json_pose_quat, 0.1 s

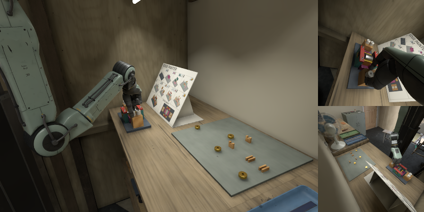R 303 349 926, 3 3 -100, 12 99 3, 18, tips 19 30 148, 20 82 150, 8 53 85, -13 49 78. Base. Camera 383 -501 1277, 6 93 -37, 99 -9 -7
{"arm": {"position": [0.303, 0.349, 0.926], "rotation": [0.014, 0.060, 0.998, 0.016], "gripper": 0.018, "thumb": [0.019, 0.030, 0.148], "index": [0.020, 0.082, 0.150], "middle": [0.008, 0.053, 0.085], "ring": [-0.013, 0.049, 0.078]}, "base": [0.000, 0.000, 0.000]}

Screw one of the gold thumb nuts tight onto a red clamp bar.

{"arm": {"rotation": [0.013, 0.060, 0.998, 0.015], "gripper": 0.017, "thumb": [0.020, 0.031, 0.148], "index": [0.020, 0.081, 0.150], "middle": [0.008, 0.052, 0.089], "ring": [-0.013, 0.049, 0.079]}}
